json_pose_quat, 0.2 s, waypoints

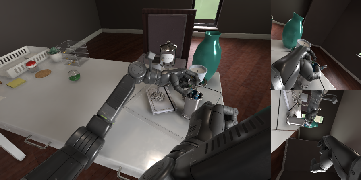R 433 -83 194, 46 -80 -39, 88 37 28, 30, tips 16 16 107, 16 78 108, 6 43 74, -10 40 66, -21 39 59. L 630 -12 136, -39 -85 -37, -89 45 -11, 16, tips 17 -25 106, 18 -67 108, 6 -44 72, -10 -40 62, -22 -40 57. Camera 188 32 479, 71 30 -63, 34 -94 -7
{"right": {"position": [0.433, -0.083, 0.194], "rotation": [0.517, 0.523, 0.647, -0.199], "gripper": 0.030, "thumb": [0.016, 0.016, 0.107], "index": [0.016, 0.078, 0.108], "middle": [0.006, 0.043, 0.074], "ring": [-0.010, 0.040, 0.066], "little": [-0.021, 0.039, 0.059]}, "left": {"position": [0.630, -0.012, 0.136], "rotation": [0.456, 0.405, -0.720, 0.331], "gripper": 0.016, "thumb": [0.017, -0.025, 0.106], "index": [0.018, -0.067, 0.108], "middle": [0.006, -0.044, 0.072], "ring": [-0.010, -0.040, 0.062], "little": [-0.022, -0.040, 0.057]}}

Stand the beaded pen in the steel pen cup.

{"right": {"position": [0.433, -0.083, 0.195], "gripper": 0.029, "thumb": [0.015, 0.016, 0.107], "ring": [-0.010, 0.041, 0.066]}, "left": {"position": [0.624, -0.008, 0.163], "rotation": [0.455, 0.405, -0.720, 0.331], "gripper": 0.020, "thumb": [0.016, -0.020, 0.106], "index": [0.016, -0.073, 0.108], "middle": [0.007, -0.044, 0.074], "ring": [-0.010, -0.041, 0.065], "little": [-0.021, -0.039, 0.057]}}
